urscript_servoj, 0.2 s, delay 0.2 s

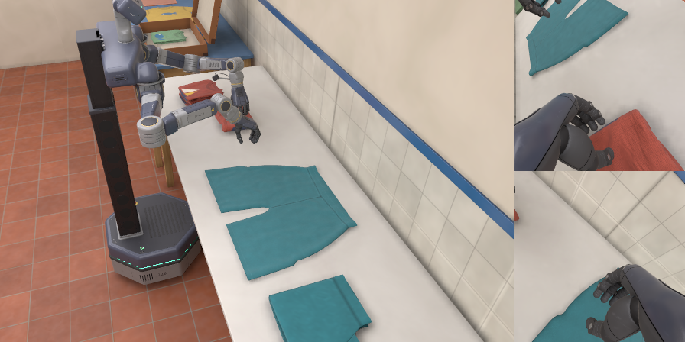R joints 94 89 -88 110 83 -56 12, 437 -383 163, 0 0 -100, 100 10 0, 31, tips 15 24 124, 21 70 125, 4 70 125, -13 70 122, -27 72 110. L joints 6 68 -64 69 72 -86 -35, 492 -47 93, 0 25 -97, 1 97 25, 37, tips 15 -21 124, 21 -73 126, 4 -72 126, -12 -73 121, -27 -75 109. Torso joints 542. Base. Camera -56 -1881 1226, 27 74 -62, 94 -33 1
servoj([1.6390, 1.5618, -1.5284, 1.9118, 1.4507, -0.9781, 0.2105]) # right
rq_move(172) # right
set_thumb([0.015, 0.024, 0.124]) # right
set_index([0.021, 0.070, 0.125]) # right
set_middle([0.004, 0.070, 0.125]) # right
set_ring([-0.013, 0.070, 0.122]) # right
set_little([-0.027, 0.072, 0.110]) # right
servoj([0.1017, 1.1810, -1.1188, 1.2051, 1.2600, -1.4973, -0.6126]) # left
rq_move(158) # left
set_thumb([0.015, -0.021, 0.124]) # left
set_index([0.021, -0.073, 0.126]) # left
set_middle([0.004, -0.072, 0.126]) # left
set_ring([-0.012, -0.073, 0.121]) # left
set_little([-0.027, -0.075, 0.109]) # left
set_torso([0.542])
set_base([0.000, 0.000, 0.0000])

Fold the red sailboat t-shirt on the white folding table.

servoj([1.6390, 1.5622, -1.5280, 1.9126, 1.4509, -0.9783, 0.2114]) # right
rq_move(171) # right
set_thumb([0.015, 0.023, 0.124]) # right
set_ring([-0.013, 0.070, 0.121]) # right
servoj([-0.0784, 1.2620, -1.1655, 1.0099, 1.2147, -1.5392, -0.5851]) # left
set_thumb([0.015, -0.020, 0.124]) # left
set_index([0.022, -0.073, 0.126]) # left
set_ring([-0.013, -0.073, 0.121]) # left
set_little([-0.028, -0.075, 0.109]) # left
set_base([0.000, 0.000, 0.0001])
